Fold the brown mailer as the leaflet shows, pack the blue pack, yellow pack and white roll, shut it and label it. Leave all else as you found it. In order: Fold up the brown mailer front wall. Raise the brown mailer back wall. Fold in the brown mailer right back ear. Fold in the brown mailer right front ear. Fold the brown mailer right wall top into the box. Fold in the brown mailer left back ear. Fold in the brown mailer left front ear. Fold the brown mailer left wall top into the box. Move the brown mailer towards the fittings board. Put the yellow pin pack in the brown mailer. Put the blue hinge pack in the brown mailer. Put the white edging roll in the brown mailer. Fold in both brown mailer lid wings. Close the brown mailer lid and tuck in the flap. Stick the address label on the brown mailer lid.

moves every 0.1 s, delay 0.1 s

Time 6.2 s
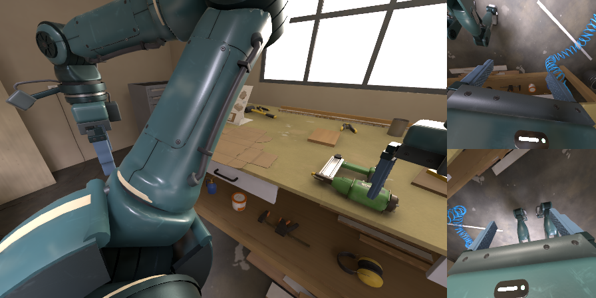C527 R574552293500600499556499417110e595511222 L439550334500600501444499583110e509485309 E556527

hold
E491503
E469510
E437519
E404529
E377537
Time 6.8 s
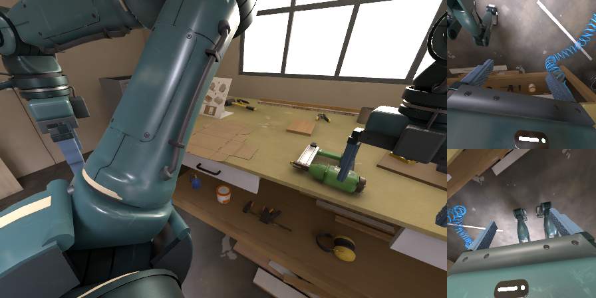C530 R562551303500600499568499427110e595510237 L423548323500600501432499573110e496484309 E547529

E360543
E357544
E366541
E388534
E420524
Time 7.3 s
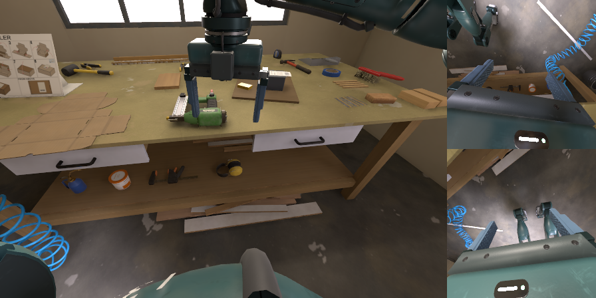C542 R497546326501600499600499490110e565505297 L379544248499600500401499510110e443479286 E505542

hold
hold
hold
hold
hold
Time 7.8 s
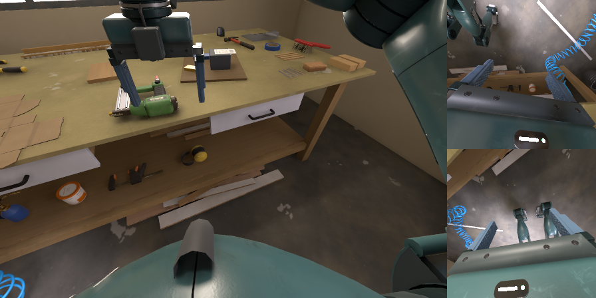C546 R477545323501600500599499511110e549504309 L378542222499600500401499489110e433478273 E493546

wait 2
R500498500 L500498500
R500493500e500493500 L500493500e500493500
R500485500e500485500 L500485500e500484500
R500481500e500480500 L500481500e500480500
R500484500e500483500 L500484500e499483500
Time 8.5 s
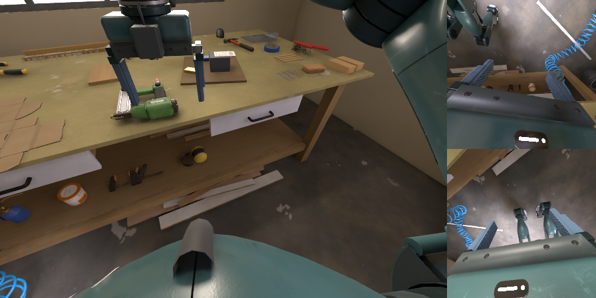C546 R477545323501600500599499511110e549505309 L378542222499600500401499489110e433479273 E493546

R500492500e500491500 L500492500e499490500
R500498500 L500498500
hold
hold
hold
hold
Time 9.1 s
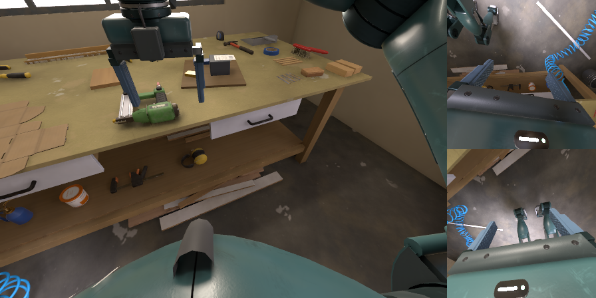C546 R477545323501600500599499511110e549504309 L378542222499600500401499489110e433478273 E493546

hold
B501503501
B502505501
B503508502
B503510503
B504512504
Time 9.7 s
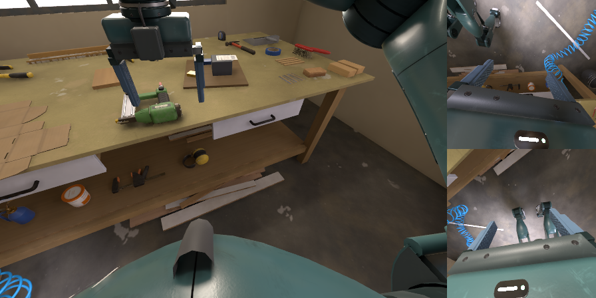C546 R477545323501600500599499511110e550504309 L378542222499600500401499489110e433478273 E493546

B505515504
B506517504
B507519505
B508521506
B508523506
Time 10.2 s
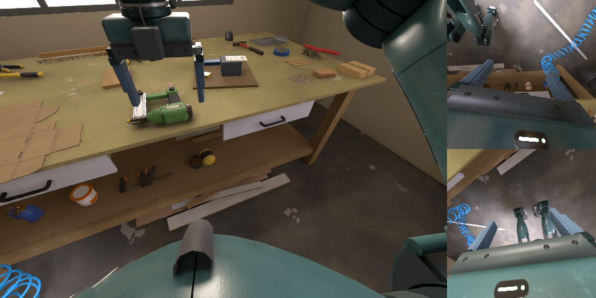C546 R477545323501600500599499511110e551504309 L378542222499600500401499489110e434478273 E493546

B509525507
B509527507
B510529508
B511531508
B511532509
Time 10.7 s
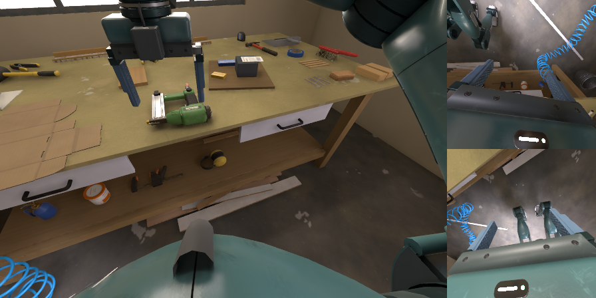C546 R477545323501600500599499511110e551504309 L378542222499600500401499489110e434478273 E493546

B511533509
B512535509
B513536509
B513537510
B513538511
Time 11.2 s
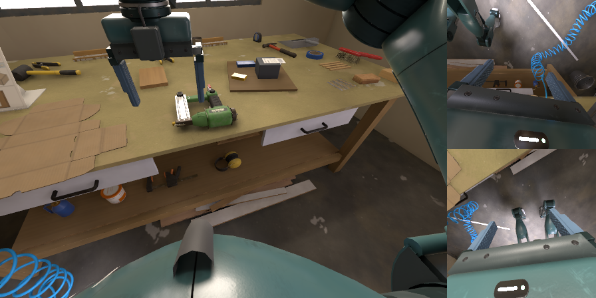C546 R477545323501600499599499511110e552504308 L378542222499600500401499489110e435478273 E493546

B513539511
B514539510
B514540510
B514541511
B514541511
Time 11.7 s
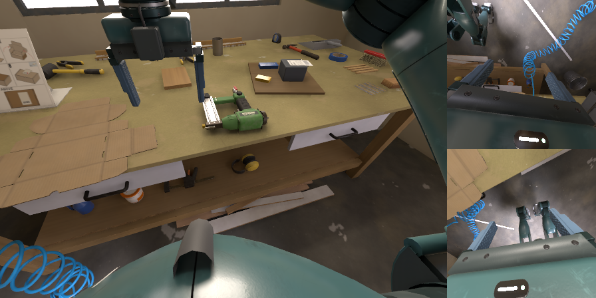C546 R477545323501600499599499511110e552504308 L378542222499600500401499489110e435478273 E493546

B514540511
B514540511
B514540511
B514540511
B513540511
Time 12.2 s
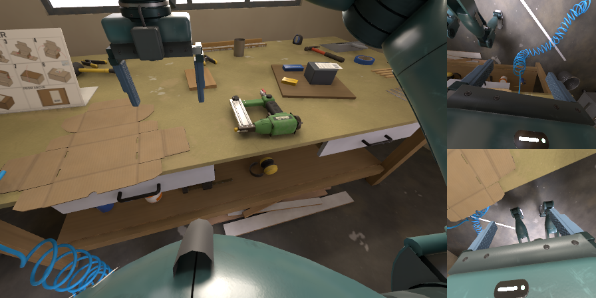C546 R477545323501600500599499511110e552504308 L378542222499600500401499489110e435478273 E493546

B513539511
B513538510
B513537510
B513536510
B512535509
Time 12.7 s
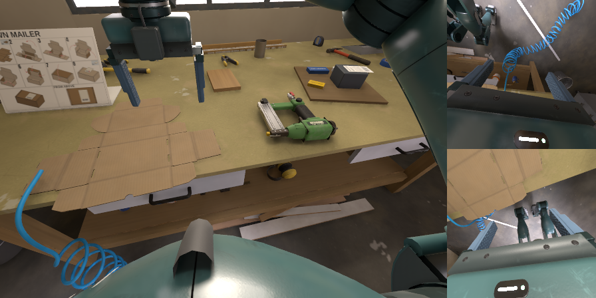C546 R477545323501600499599499511110e552504308 L378542222499600500401499489110e435478273 E493546

B512534509
B511533509
B511531508
B510529507
B509527507
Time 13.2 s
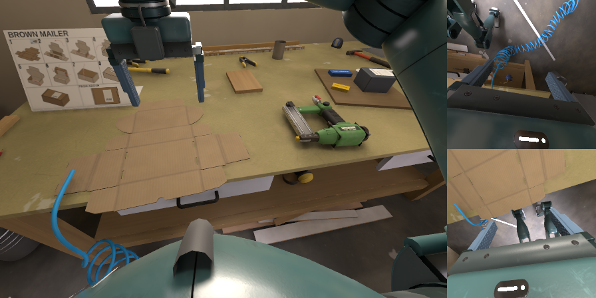C546 R477545323501600500599499511110e549504309 L378542222499600500401499489110e433478273 E493546

B509525507
B508523507
B508521506
B507519505
B506517504
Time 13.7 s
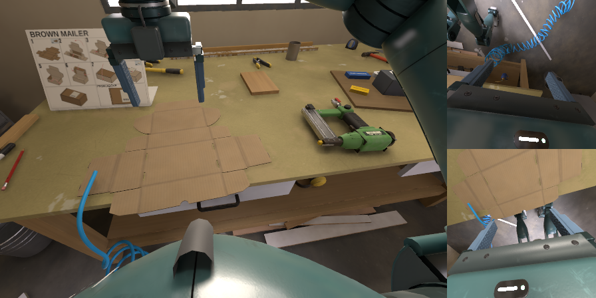C546 R477545323501600500599499511110e549504309 L378542222499600500401499489110e433478273 E493546

B505515504
B504513504
B503510503
B503508502
B502505501
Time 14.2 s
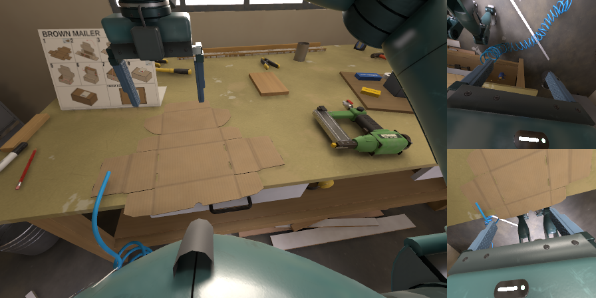C546 R477545323501600500599499511110e550504309 L378542222499600500401499489110e433478273 E493546

B501503501
hold
hold
hold
R502501500500501500492 L503493499491499499500
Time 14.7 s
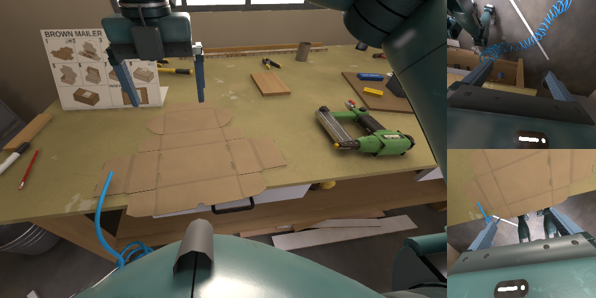C546 R477545323501600500599499511110e549504309 L378542222499600500401499489110e433478273 E493546

R504503499500503500484 L505486498481498497500
R507506499500505500500 L509475499469496495500
R509508497500506500487 L513467499460494495500e514552548
R512510496500509500500 L517461503457493495500e515558543
R515512495500511500492 L520458507458491496500e514560536
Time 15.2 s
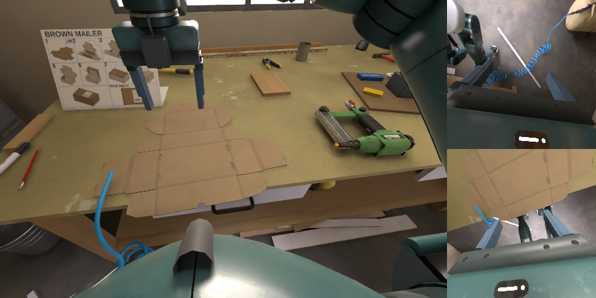C546 R479547322501600500600499505087e553504310 L382533221506591459401499483110e437494290 E493546

R518513494500513501500 L526454516458488498500e513562529
R520515494500515501493 L533450526457485500494e513564523
R522517494500517500500 L539453534461484503500e512559515
R523518493500518500492 L542459538466483505500e512552509
R525518492500519500500e514502499 L546466542470482508500e505549504
